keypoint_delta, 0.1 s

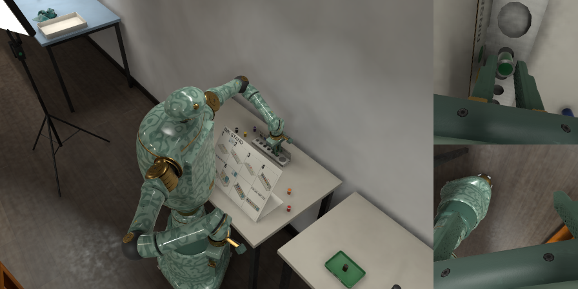R -29 1170 651, 0 100 0, -34 0 -94, 110. L 284 1484 1470, 10 99 7, -78 13 -61, 22. Base. Camera 1541, -2 70 72, 100 3 0

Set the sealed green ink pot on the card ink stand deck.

R500500500 L501509500505500502498501496 B500500500
